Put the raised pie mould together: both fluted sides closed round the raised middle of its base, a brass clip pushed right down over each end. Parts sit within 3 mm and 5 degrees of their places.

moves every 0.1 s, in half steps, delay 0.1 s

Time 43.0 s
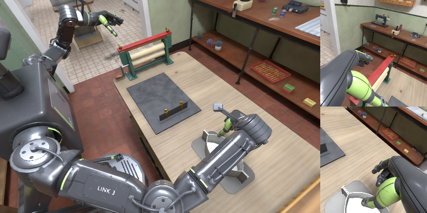C549 R554641343472595515555503583057t515500626i517597626m506546594r489544597l475549597e496608270 L439584462575567502489516402096t515512623i521394624m504394625r487393622l472396602e349608460

Rm500498490r501499479
Rm500499494r500500492l500500489
Rm500500495l500500497
Rr500500498l500500498
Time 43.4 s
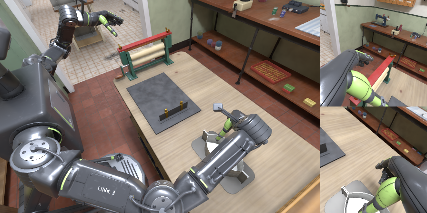C549 R554641343472595515555503583072t515488623i515605624m506543576r490540567l479538563e496608270 L439584462575567502489516402096t515512623i521394624m504394625r487393622l472396602e349608460

R491498504500496498500t500512502i500489502l500501497
R475498513499488494500
R459500522497480487500t500514501i500485501
R447502530497472483500t500510500i500489500
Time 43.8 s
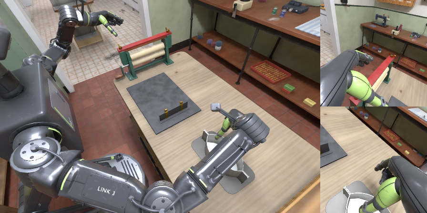C549 R551641344474596513550502586056t515498625i515595626m506543574r490540566l479539560e495609269 L439584462575567502489516402096t515512623i521394624m504394625r487393622l472396602e349608460

R439502537498468481500t500509499i500490499
R437502536498468481500t500509500i500490500
R437502536498468481500t500510500i500488500
R437502536498470481500t500511500i500488500
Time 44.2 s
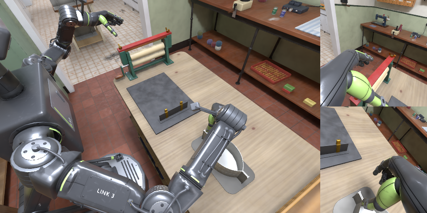C549 R538642352486599506529498596037t515510625i515581625m506543574r490540566l479539560e494611267 L439584462575567502489516402096t515512623i521394624m504394625r487393622l472396602e349608460

R435502536500470482500t500509500i500488500e500502500
R436502534500468482500t500509500i500489500
R438502532502468482500t500510500i500495500
R438504534504468482500t500502499i500496499
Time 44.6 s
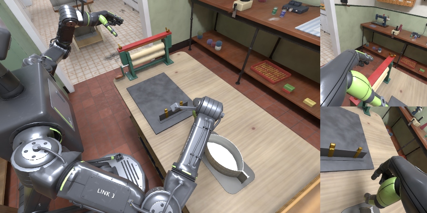C549 R525643360500600504505496600018t515522625i515566626m506543574r490540566l479539560e494612268 L439584462575567502489516402096t515512623i521394624m504394625r487393622l472396602e349608460

R438504534504468482500t501511497i502486496m500500498r500501499l500500498
R438504534504468480500t500503499i500497499m500500501r500501500l500500499
R438502534504468480500t501512498i501491498m500500499r500500499l500500498
R438502532506468483500t501518495i502487495m500500497r500500497l500500497
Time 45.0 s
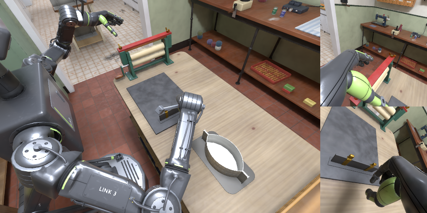C549 R512644368513599508480495598005t515530623i516558624m506543574r490541565l479539559e494615270 L439584462575567502489516402096t515512623i521394624m504394625r487393622l472396602e349608460

R439504530506468483500t500498501i500502501m500500501r500500501l500500501
R441504531508470483500t499492503i498511503m500500502r500500502
R445504528507472485500l500500502
R454502523505476487500
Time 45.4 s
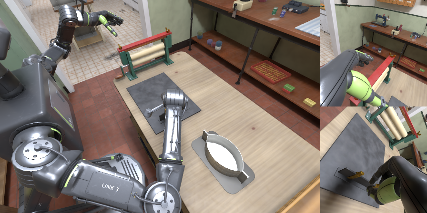C549 R500645375523596517457494590005t515532624i516560625m506543574r490540566l478539559e494617274 L439584462575567502489516402096t515512623i521394624m504394625r487393622l472396602e349608460

R468500516504484491500
hold
hold
hold
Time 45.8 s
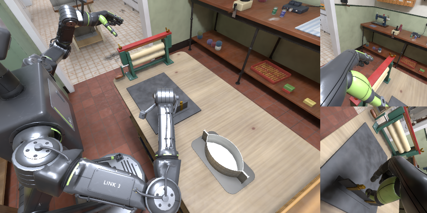C549 R494645379527594522448495585008t515530625i515563625m506544574r490540566l478539559e494618276 L439584462575567502489516402096t515512623i521394624m504394625r487393622l472396602e349608460

hold
R499508496
R499516494
R499522494
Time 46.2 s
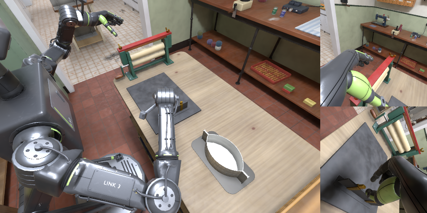C549 R494646378526594522448495586008t515530625i515563625m506544574r490540566l478539559e494619275 L439584462575567502489516402096t515512623i521394624m504394625r487393622l472396602e349608460

R501524494500502498500e497504493
R501522496
R500514498500500500500
R498506498
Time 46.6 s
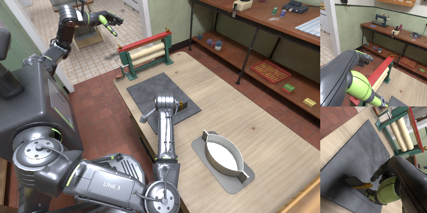C549 R495652378527594521449495586008t515530625i515563625m506544574r490540566l478539559e493620274 L439584462575567502489516402096t515512623i521394624m504394625r487393622l472396602e349608460

hold
hold
hold
Rt500506500i500497501
hold
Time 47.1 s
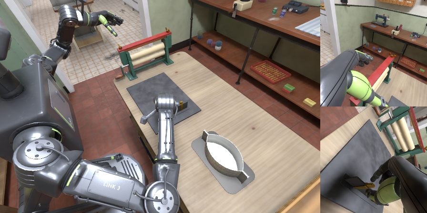C549 R495652378527594521449495586007t515531625i515563625m506544574r490540566l478539559e493620274 L439584462575567502489516402096t515512623i521394624m504394625r487393622l472396602e349608460

Rt500506500i501495500
Rt500506500i501493500
Rt500505500i501493500
hold
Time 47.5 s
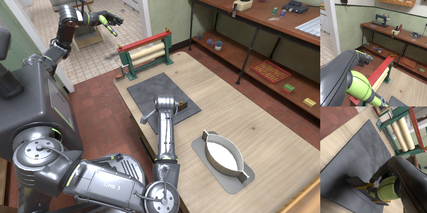C549 R495652378527594521449495586000t515537625i516557627m506543574r490540566l478539559e493620274 L439584462575567502489516402096t515512623i521394624m504394625r487393622l472396602e349608460

Rt501505498i501494498m500500499r500500499
R500500498t501507497i501493497m500500497r500500497l501500497
hold
Rm500500497r500500497
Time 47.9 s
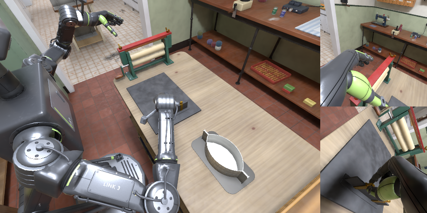C549 R495652378527594521449495586000t515537625i516556626m506544572r490540564l479539557e493620274 L439584462575567502489516402096t515512623i521394624m504394625r487393622l472396602e349608460

Rm500500497r500500497l500500498
hold
R498488498t500506498m500500497r500501498l500501498
R498470498
R498452498
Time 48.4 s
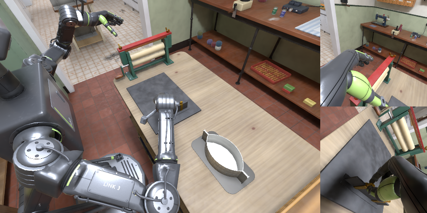C549 R495650378527594521449495586000t515537624i516556626m506544568r490541560l479540554e493619274 L439584462575567502489516402096t515512623i521394624m504394625r487393622l472396602e349608460

R498438498m500500498r499501499
R498438500
R498446500
R498464498
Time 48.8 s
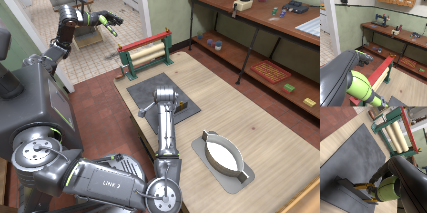C549 R495639378527594521449495586000t515537624i516556626m506544566r490542560l479540554e495614276 L439584462575567502489516402096t515512623i521394624m504394625r487393622l472396602e349608460

R500482498
hold
hold
hold
